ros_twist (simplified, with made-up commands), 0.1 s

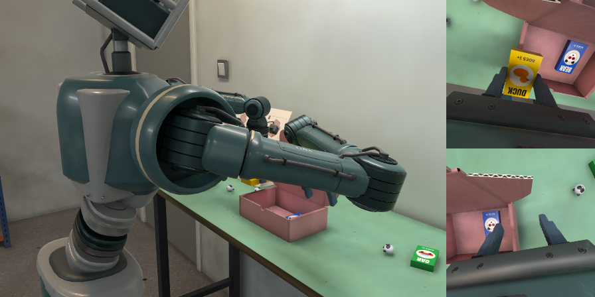R 499 -115 116, 42 2 -91, 8 -100 2, 66. L 470 110 118, 0 0 -100, -1 -100 0, 47. Base. Camera -277 -779 504, 56 79 -25, 82 -58 -1

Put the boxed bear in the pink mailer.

right_twist: {linear: {x: 0.079, y: -0.274, z: -0.006}, angular: {x: -0.04, y: 0.26, z: 0.30}}
right_gripper: {position: 0.066}
left_twist: {linear: {x: 0.014, y: -0.154, z: -0.105}, angular: {x: 0.00, y: 0.00, z: 0.00}}
left_gripper: {position: 0.046}
cmd_vel: {linear: {x: 0.000, y: 0.000}, angular: {z: 0.00}}
